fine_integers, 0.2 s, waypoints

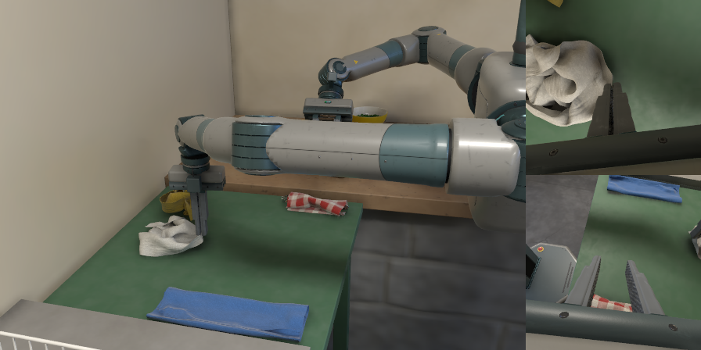R 480 -230 179, 0 73 -69, 100 0 0, 40. L 742 -14 49, 1 0 -100, -99 -17 -1, 2. Base. Camera 241 1066 694, 27 -88 -39, -96 -28 -4
47968,-22981,17865,-17415,-17417,-7464,4024,74163,-1370,4908,-23981,20177,-124,248,0,0,0

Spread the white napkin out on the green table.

47986,-22982,17854,-17278,-17299,-7638,4024,74294,-1345,7994,-23886,20209,-99,368,11,-17,-1
